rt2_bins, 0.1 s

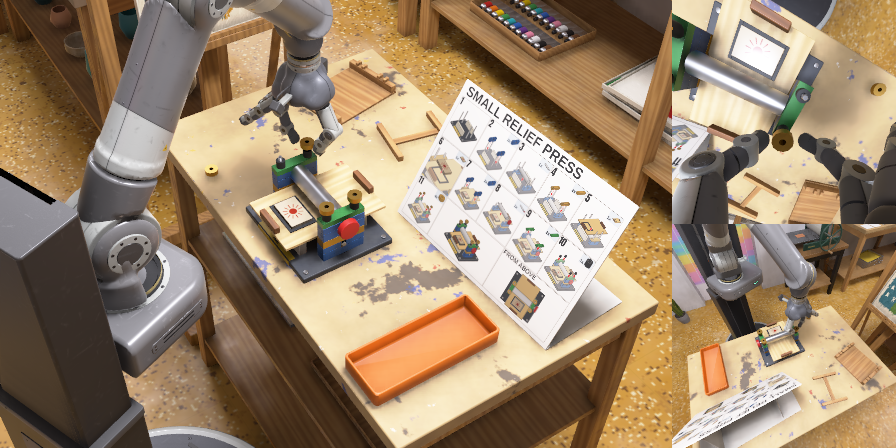R 557 17 151, 0 0 -100, -2 100 0, 35, tips 0 -31 176, 30 124 157, 0 28 178, -30 125 157. Base. Camera -530 -834 1305, 57 41 -71, 58 -81 0

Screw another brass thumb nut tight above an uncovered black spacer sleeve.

0 128 128 128 128 128 169 210 128 128 128 128 128 128 128 128 128 128 128 128 128 128 128
